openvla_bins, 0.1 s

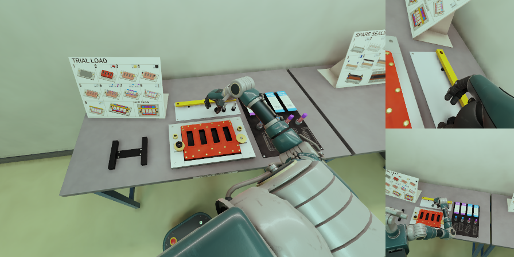R 104 -100 778, 0 56 83, -72 -58 39, 39, tips 15 20 124, 23 74 125, 7 74 125, -10 40 66, -22 39 60. Base. Head -30 56. Camera 1540, 0 -56 -83

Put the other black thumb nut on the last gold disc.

135 121 134 129 123 121 105 128 128 128 128 128 128 128 128 128 128 128 128 128 128 128 128 128 128 128 128
